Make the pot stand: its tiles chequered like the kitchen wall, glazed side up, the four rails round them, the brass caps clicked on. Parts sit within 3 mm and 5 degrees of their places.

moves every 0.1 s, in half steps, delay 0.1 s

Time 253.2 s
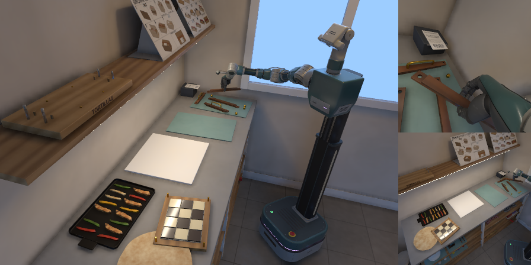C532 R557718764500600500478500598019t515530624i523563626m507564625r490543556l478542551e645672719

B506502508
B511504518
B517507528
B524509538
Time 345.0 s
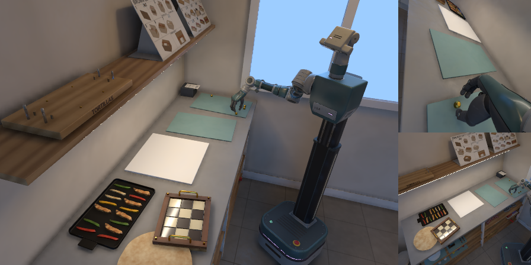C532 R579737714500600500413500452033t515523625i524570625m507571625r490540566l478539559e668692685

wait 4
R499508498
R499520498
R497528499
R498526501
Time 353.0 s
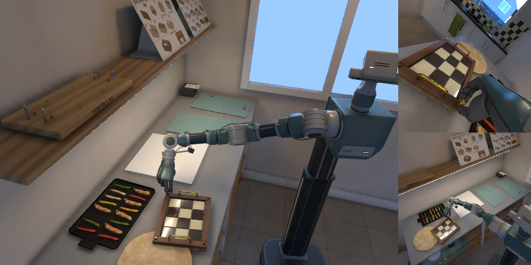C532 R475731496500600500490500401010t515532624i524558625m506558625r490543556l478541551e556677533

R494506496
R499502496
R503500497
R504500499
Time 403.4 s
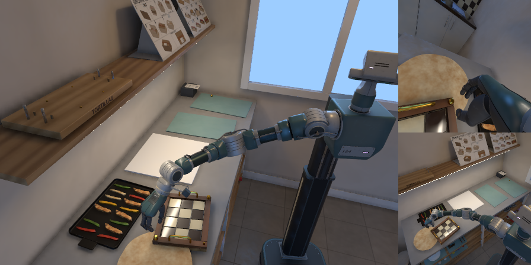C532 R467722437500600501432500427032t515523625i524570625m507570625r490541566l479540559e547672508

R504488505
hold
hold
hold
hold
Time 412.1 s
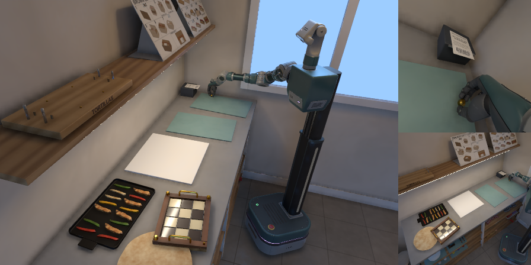C532 R536743789500600500437500578015t515530625i524560626m507560626r490541566l479539560e623683729

R503500497t500505499i500498499m500498499
Rt501510497i499497498m499496498r500500499l500501498
Rt502515496i499496498m499494497r500500497l501500497
Rl501501497
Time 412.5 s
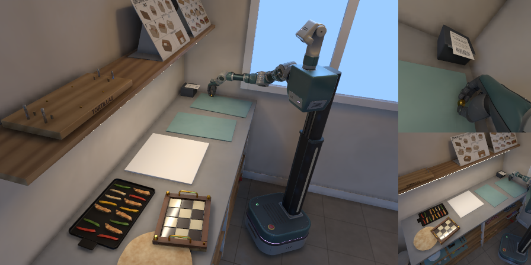C532 R535743789500600500437500578012t515532625i524558625m507558626r490541565l479539559e623683729

R503498497i499494498r500500497l501501497
R504490492r500500497
R503480484l500500498
R500466470r500500497l500500498
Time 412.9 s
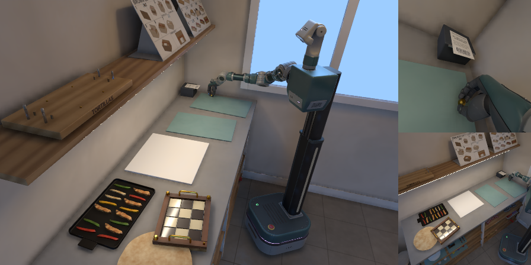C532 R536743789500600500437500578010t515533625i524558625m506558625r490541561l479540555e624683729

R501456457
R500444442500498500500t500512497r500501497l500501498e525490510
R499438434500496500500
R498436432498494501500
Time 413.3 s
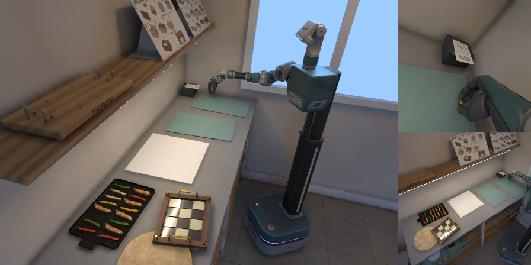C532 R535734780500600501437500577010t515533625i524558625m506558625r490541558l479540553e629682731

R498440437t500512496r499501499l500501499
R498450448
R498462460499498498500
R501474474r500501499
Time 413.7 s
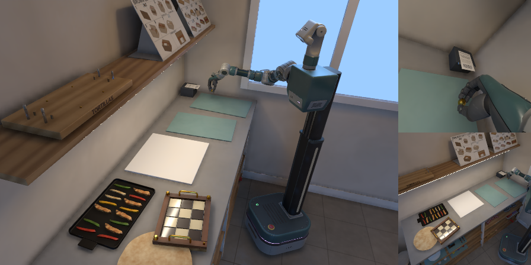C532 R535723769499600500435500576010t515533625i524558625m506558625r490542557l478541552e633681732

R501484485500498500500
R501492491
hold
hold
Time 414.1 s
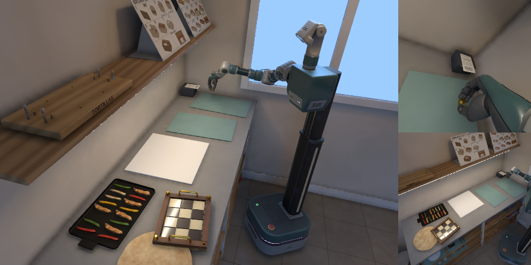C532 R534719764500600500434500575010t515533625i524558625m506558625r490543556l478542551e633681732

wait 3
R500498500
hold
hold
R503500497
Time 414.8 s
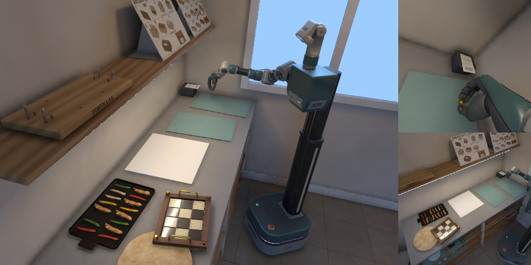C532 R534718764500600500434500575010t515533625i524558625m506558625r490543556l478542551e633681732

hold
B501501502
B504503508
B508507516
B513511525
B517515534
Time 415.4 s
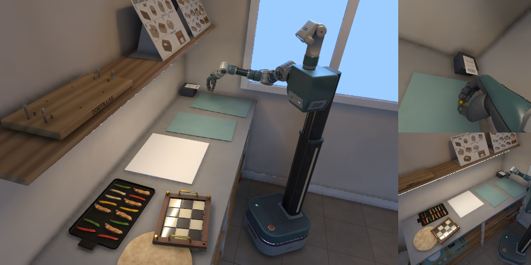C532 R532719761500600500433500574010t515533625i524558625m506558625r490543556l478542551e630681729

B521518542
B525522549
B528525555
Ri498493498 B530528561
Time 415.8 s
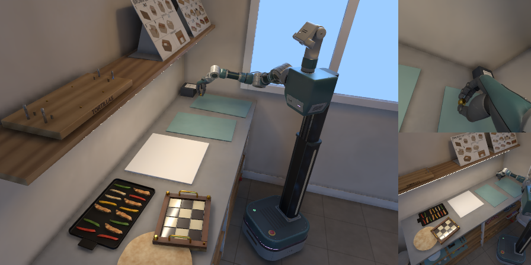C532 R509719733500600500424500565010t515533625i524558625m506558625r490543556l478542551e611681715

B532530567
B535533572
B537535576
B538536579
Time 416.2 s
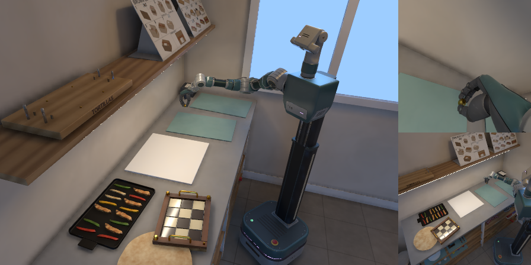C532 R485719691500600500414500551010t515533625i524558626m506558625r490543556l478542551e585681686

B539537582
B540538584
B540539584
B540539583
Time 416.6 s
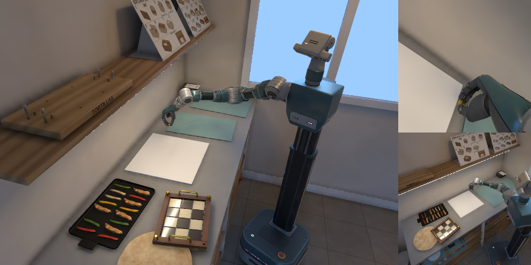C532 R461719616500600500404500526010t515533625i524558626m506558625r490543556l478542551e562681644

B539538582
B539536581
B537535578
B536533574
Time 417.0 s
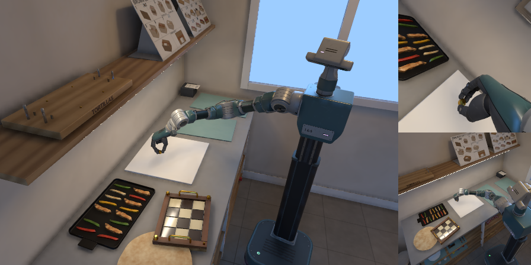C532 R458719545500600500400500502010t515533625i524558626m506558625r490543556l478542551e549681597

B533531569
B531529563
B528526557
B526523551
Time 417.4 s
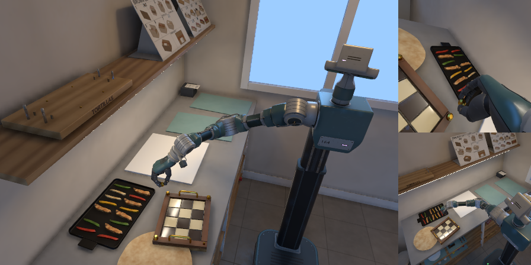C532 R467719492500600500401500483010t515533625i524558626m506558625r490543556l478542551e547681555

B522519544
B518516536
B514512528
B510508520
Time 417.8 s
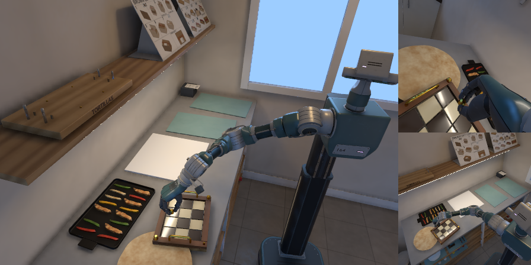C532 R483719449500600500405500468010t515533625i524558626m506558625r490543556l478542551e551681529

B506504512
hold
hold
hold
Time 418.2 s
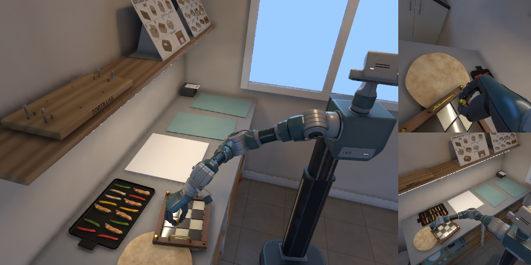C532 R488719439500600500407500464010t515533625i524558626m506558625r490543556l478542551e553681521

hold
hold
hold
hold
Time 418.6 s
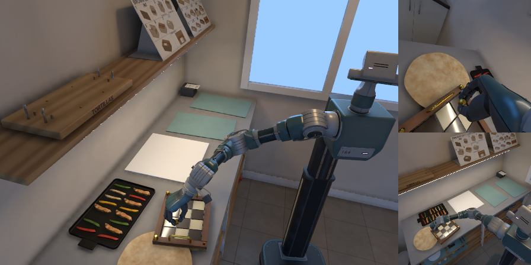C532 R488719439500600500407500464010t515533625i524558626m506558625r490543556l478542551e552681521

hold
R512500498
R525500493
R540502487
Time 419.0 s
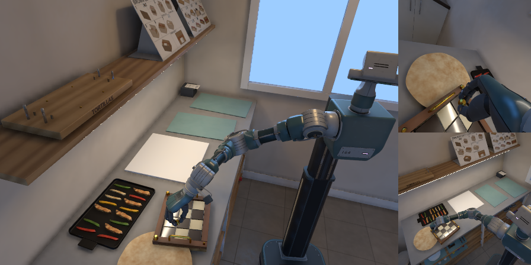C532 R489719439500600500407500464010t515533625i524558626m506558625r490543556l478542551e553681521

R551504481
R567508475500498500500
R577508471500494500500
R578512473502494499500e504508499
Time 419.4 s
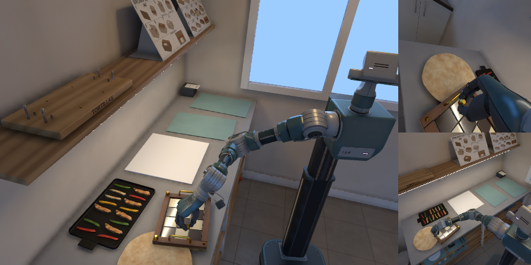C532 R501720434500600500407500463010t514533625i524558626m506558625r490543556l478542551e554684521

R569514474502494499500e501504497
R552524480
R536532487499496498500
R519534495
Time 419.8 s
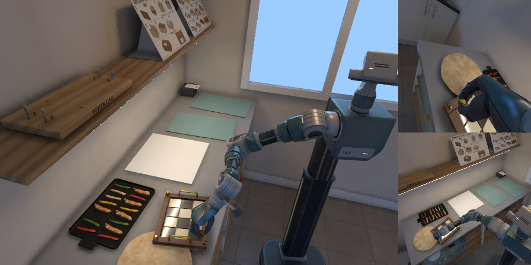C532 R514725429500600501408500460010t514533625i524558626m506558625r490543556l478542551e555686521

R508530499
R504522500
R503516501
R503510501
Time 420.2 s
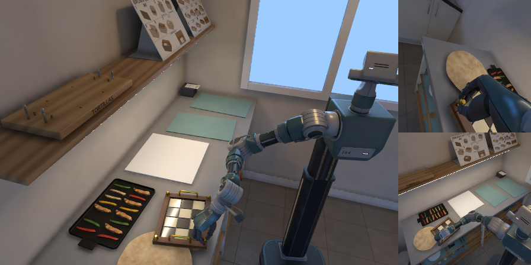C532 R515731429500600501409501459010t514533625i524558626m506558625r490543556l478542551e557688520

R503504501
R503502501
hold
hold
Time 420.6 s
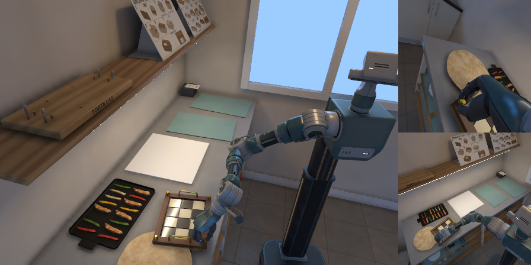C532 R515732429500600501409501459010t514533625i524558626m506558625r490543556l478542551e557689520

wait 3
R501498504
hold
R501498504
hold
hold
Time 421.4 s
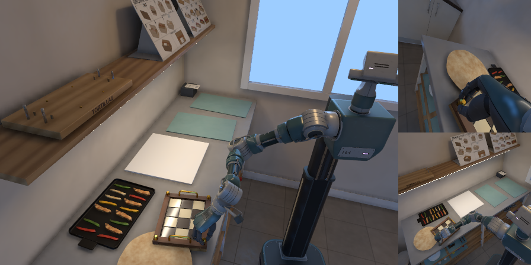C532 R515732429500600501409501459010t514533625i524558626m506558625r490543556l478542551e557689521

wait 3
R503504501501500502500
R503508501499500503500
R504508500
R503504501
R503502501
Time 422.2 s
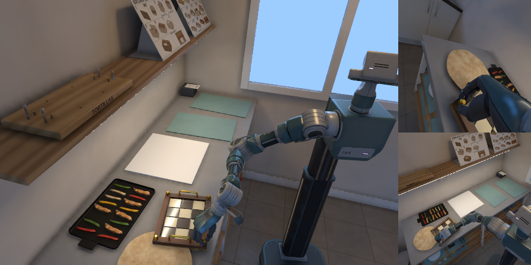C532 R515734429500600500409500459010t514533625i524558626m506558625r490543556l478542551e558690521

R503504501
R503504501
Ri498492497m500495498
R503500501
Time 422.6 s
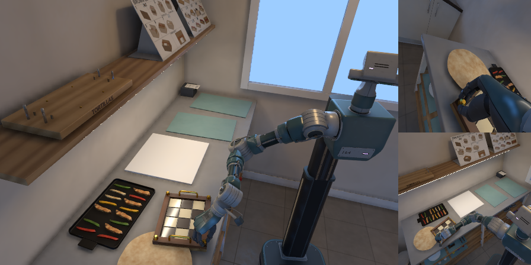C532 R515735429499600500409500459010t514533625i524558626m506558625r490543556l478542551e558690521

hold
hold
hold
hold
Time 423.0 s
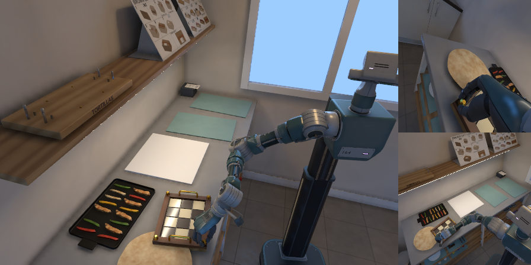C532 R515735429499600500409500459010t514533625i523558625m506558625r490543556l478542551e558690521

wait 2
Rt501506498i499496498m500498499
R503496501t500501500i500499500m500499500
Rt500499500i500501500m500501500
R501496502t500499500i500502500m500502500
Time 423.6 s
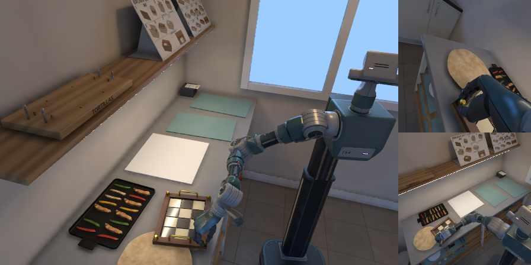C532 R515735429499600500409500459011t514532625i523558625m506558625r490543556l478542551e558690521

R501494502t500498500i500502500m500503500
R503492501t500498500i500503500m500503500
R503486501t501493500i500509500m500508500r500499502l501498502
R503480501i500509500m500508500r500498506l501498503
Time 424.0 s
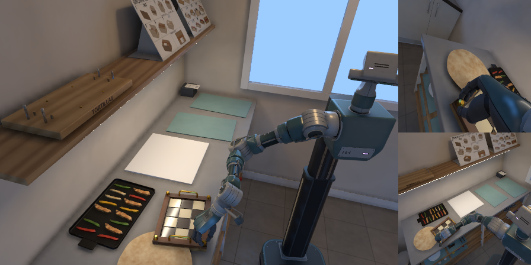C532 R515734429500600500409500459018t514529625i523562625m506562625r490543556l478542551e558690521

R503476501r500500505l500498506e491486499
R503480501r500500502
R501488502r500500502l500500503
Rr500500502l501500502
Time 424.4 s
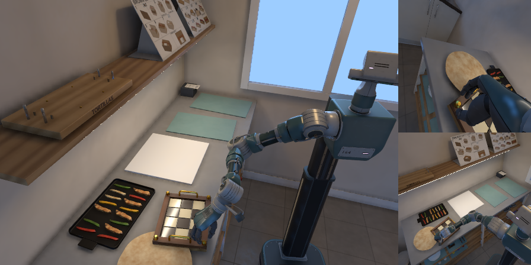C532 R515730429499600500409499459031t515524625i523570626m506569626r490542561l478539557e557688521

Rr500500502
Rr500500502l500500502
Ri501501500l500500501
Rt515507500i501510501m500505501r500500502
Rt540525492i503535497m500521504r500498517l501499506
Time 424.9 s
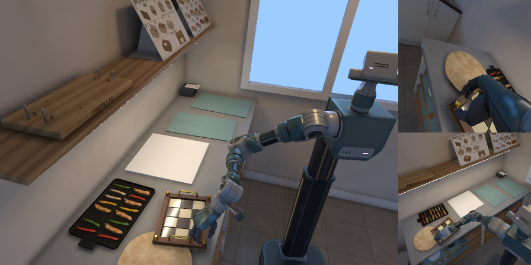C532 R515730429499600500409500459031t515523625i523570626m506570626r490541564l478539559e557688521

Rt550545476i503560482m500549499r496524549l496508530
Rt534557461i502556474m499564485r493576547l487542543
Rt500558456i500533477m498552479r493597515l478575522
Rt486538471i500514487r497572486l485568497
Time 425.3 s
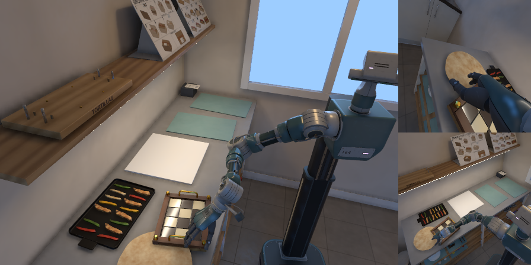C532 R515730429499600500409500459041t571577594i527634606m506631620r484591621l468563602e557688521

Rt490515488i499503497m499511491l491535486
Rt500498502i496490510m500499500r500510491l499508494
Rt499485510i491460526m499464516r500482511l501496504
R504498500t490473514i492428526m500414504r504429514l508463513
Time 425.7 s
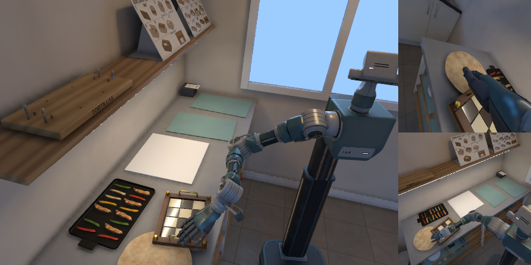C532 R515730429499600500409500459026t560602575i525638602m504647609r483640602l457615592e557688521

Rt477462508i495428514m502409468r507405480l517430494
Rt467457495i499448500m503442450r506429453l517436467
Rt476469495i500476496r503473454l505464461
Rt486483496i501490497l504492476
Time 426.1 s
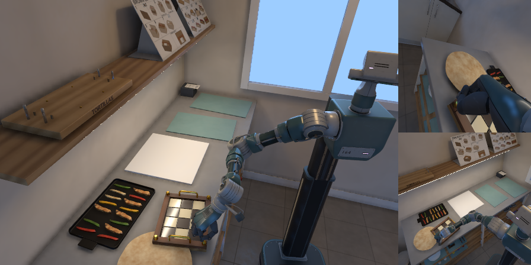C532 R515730429499600500409500459000t536562587i516558627m506547587r489543588l472546587e557688521

Rt495496498i501495499m500499497r500500492l503499493
Rt497498497i500498499l502500495
R500504504i500499500m500500499l501501496
R498510507
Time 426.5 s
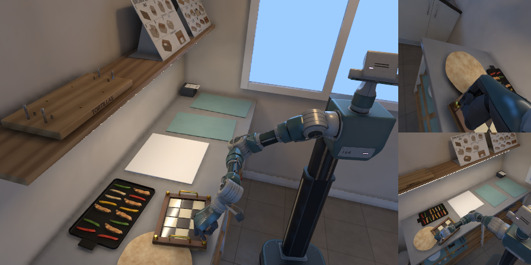C532 R515730429499600500409500459000t522545581i517548624m506543575r490540566l477538563e557688521

R498514507
R502514506
R503514503499500498500
R503516501i500501500
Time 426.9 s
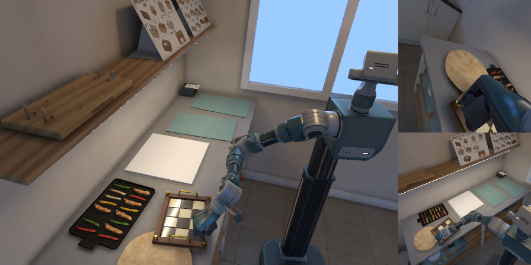C532 R515732430499600500409499459000t521544580i517547624m506544574r490540566l477539560e558688522

R503524503
R505528502
R506532504
R506534504i499505502
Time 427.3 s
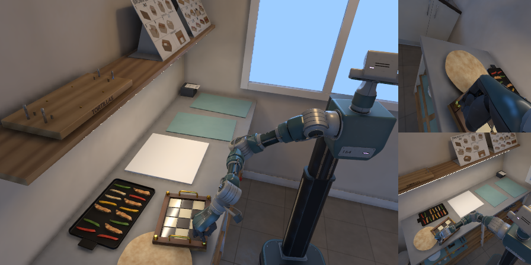C532 R514733430499600498409498459000t521544580i518545623m506544574r490540566l477539560e558689522

Ri499506502
R508536505
R508536505i499504501
Ri499507502
R508534505i499508503
R508524505i498509503
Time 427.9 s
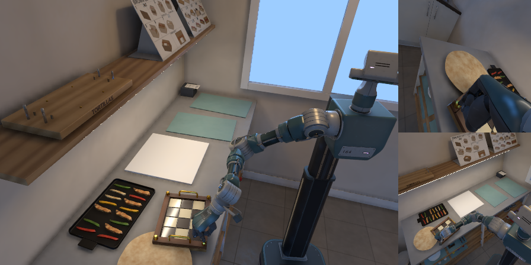C532 R514733430499600498409498459000t521543580i518544623m506544574r490540566l477539560e558689521

R508514505
R508506504i499507502
R506498504
R503486503
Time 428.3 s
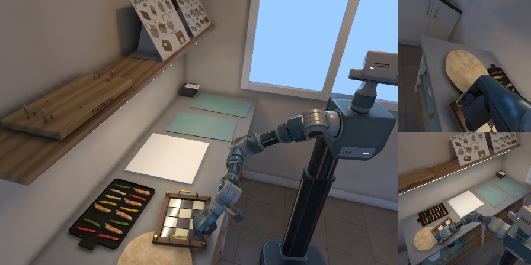C532 R514733430500600499409500459000t521544580i517548624m506544574r490540566l477539560e558689522

R499474503
R480462503i500498500
R456462508i500496499e481474494
R427476510e477470489
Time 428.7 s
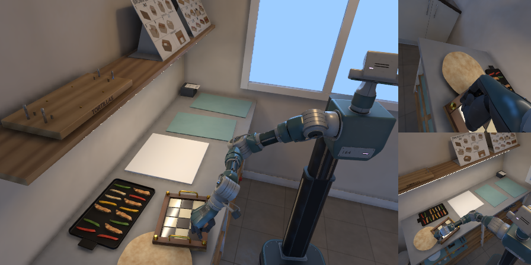C532 R511727430500600500409500459000t521544580i517551626m506544574r490540566l477539560e557687522

R406488511
R396494513
R398498512
R404500512
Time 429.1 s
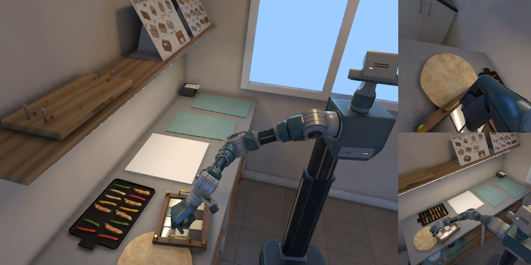C532 R491725433501600500409501459000t521544580i517548625m506544574r490540566l477539560e552682518

R414498511
R427498510
R441502509
R458512507
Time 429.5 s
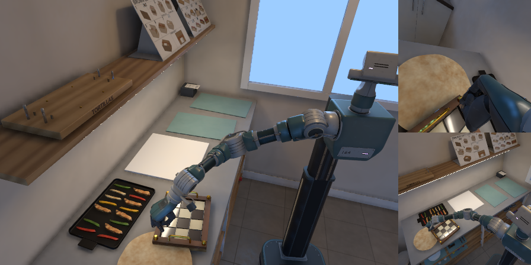C532 R474725434501600500409501459000t521544580i517548625m506544574r490540566l477539560e548676511

R474518505
R489518504
R496516501e500500487
R501512502
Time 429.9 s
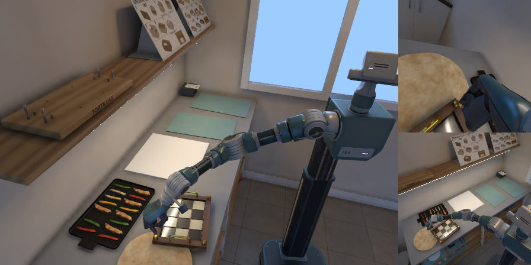C532 R467729435501600500409501459000t521544580i517548625m506544574r490540566l477539560e547675506

R503506503
R503502503
hold
R505500502
